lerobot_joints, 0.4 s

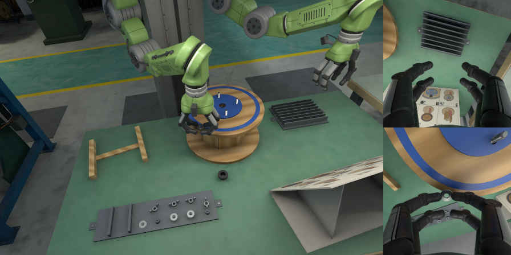R joints -12 -36 64 86 118 150 77, 384 -134 175, 1 0 -100, 60 80 0, 15, tips 18 -16 131, 18 15 131, -18 12 130, -18 -12 130. L joints 26 -22 75 60 117 151 -4, 428 365 210, -1 0 -100, 9 100 -1, 55, tips 18 36 147, 18 -36 147, -18 -36 147, -18 36 147. Torso joints 815. Base. Camera 841 -327 660, -68 25 -68, 42 90 -9
{"right_j1.pos": -12.1, "right_j2.pos": -35.8, "right_j3.pos": 64.2, "right_j4.pos": 85.8, "right_j5.pos": 117.6, "right_j6.pos": 150.2, "right_j7.pos": 77.1, "right_grip.pos": 12, "right_thumb_x.pos": 18.2, "right_thumb_y.pos": -16.4, "right_thumb_z.pos": 131.0, "right_index_x.pos": 18.4, "right_index_y.pos": 15.1, "right_index_z.pos": 131.4, "right_middle_x.pos": -18.4, "right_middle_y.pos": 12.4, "right_middle_z.pos": 129.7, "right_ring_x.pos": -18.4, "right_ring_y.pos": -12.2, "right_ring_z.pos": 129.8, "left_j1.pos": 25.6, "left_j2.pos": -22.0, "left_j3.pos": 75.2, "left_j4.pos": 60.3, "left_j5.pos": 117.0, "left_j6.pos": 151.4, "left_j7.pos": -3.6, "left_grip.pos": 44, "left_thumb_x.pos": 18.4, "left_thumb_y.pos": 35.9, "left_thumb_z.pos": 146.6, "left_index_x.pos": 18.4, "left_index_y.pos": -35.6, "left_index_z.pos": 146.8, "left_middle_x.pos": -18.4, "left_middle_y.pos": -35.7, "left_middle_z.pos": 146.6, "left_ring_x.pos": -18.4, "left_ring_y.pos": 35.6, "left_ring_z.pos": 146.6, "t1.pos": 815.3, "forward.pos": 0.0, "left.pos": 0.0, "turn_left.pos": 0.0}

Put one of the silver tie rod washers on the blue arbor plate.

{"right_j1.pos": -32.3, "right_j2.pos": -43.3, "right_j3.pos": 66.6, "right_j4.pos": 93.6, "right_j5.pos": 110.4, "right_j6.pos": 159.1, "right_j7.pos": 89.7, "right_grip.pos": 0, "right_thumb_x.pos": 18.2, "right_thumb_y.pos": -13.8, "right_thumb_z.pos": 129.4, "right_index_x.pos": 18.4, "right_index_y.pos": 12.6, "right_index_z.pos": 130.0, "right_middle_x.pos": -18.4, "right_middle_y.pos": 13.5, "right_middle_z.pos": 129.7, "right_ring_x.pos": -18.4, "right_ring_y.pos": -12.5, "right_ring_z.pos": 130.0, "left_j1.pos": 25.6, "left_j2.pos": -21.8, "left_j3.pos": 74.8, "left_j4.pos": 60.5, "left_j5.pos": 117.1, "left_j6.pos": 151.3, "left_j7.pos": -3.4, "left_grip.pos": 44, "left_thumb_x.pos": 18.4, "left_thumb_y.pos": 35.7, "left_thumb_z.pos": 146.4, "left_index_x.pos": 18.4, "left_index_y.pos": -35.6, "left_index_z.pos": 146.8, "left_middle_x.pos": -18.4, "left_middle_y.pos": -36.0, "left_middle_z.pos": 146.6, "left_ring_x.pos": -18.4, "left_ring_y.pos": 35.9, "left_ring_z.pos": 146.6, "t1.pos": 815.6, "forward.pos": 0.0, "left.pos": 0.0, "turn_left.pos": 0.0}
